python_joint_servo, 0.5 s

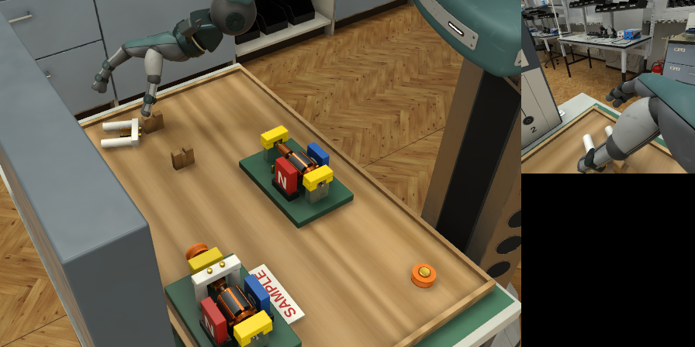R joints 7 51 114 -45 56, 671 -37 98, 57 43 -69, 66 -75 7, 92, tips 15 -6 124, 24 100 125, 6 100 125. Torso joints 751. Base. Camera 630 792 665, -17 -71 -69, -97 24 -1
arm.servo_j([0.121, 0.896, 1.992, -0.783, 0.983])
arm.gripper.move(0.092)
arm.move_thumb(0.015, -0.006, 0.124)
arm.move_index(0.024, 0.100, 0.125)
arm.move_middle(0.006, 0.100, 0.125)
torso.move(0.751)
base.move(0.000, 0.000, 0.000)

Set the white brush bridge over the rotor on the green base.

arm.servo_j([0.123, 1.020, 1.996, -1.084, 1.310])
arm.move_thumb(0.015, -0.007, 0.124)
arm.move_index(0.023, 0.100, 0.125)
